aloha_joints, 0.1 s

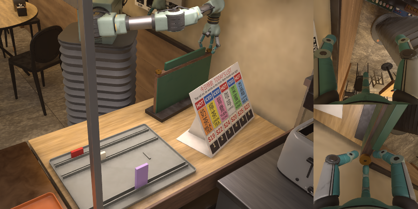R joints 98 1 -90 54 -122 116 60, 598 11 254, 0 0 -100, -70 71 0, 41, tips 0 -28 146, 24 14 146, -25 15 146. L joints -24 130 34 142 -85 75 -45, 299 263 288, 0 0 -100, 0 -100 0, 142, tips 0 82 147, 71 -41 147, -71 -41 147. Torso joints 455. Base. Camera 457 -1698 974, -6 84 -54, 99 10 5
[-0.427, 2.276, 0.590, 2.480, -1.485, 1.313, -0.780, 1.00, 0.000, 0.082, 0.147, 0.071, -0.041, 0.147, -0.071, -0.041, 0.147, 1.702, 0.024, -1.572, 0.950, -2.137, 2.017, 1.047, 0.29, 0.000, -0.028, 0.146, 0.024, 0.014, 0.146, -0.025, 0.015, 0.146, 0.455, 0.000, 0.000, 0.000]

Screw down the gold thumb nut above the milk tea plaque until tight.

[-0.427, 2.276, 0.590, 2.480, -1.485, 1.313, -0.780, 1.00, 0.000, 0.082, 0.147, 0.071, -0.041, 0.147, -0.071, -0.041, 0.147, 1.712, 0.023, -1.597, 0.948, -2.106, 1.999, 0.855, 0.30, 0.000, -0.029, 0.147, 0.025, 0.014, 0.146, -0.026, 0.015, 0.147, 0.455, 0.000, 0.000, 0.000]
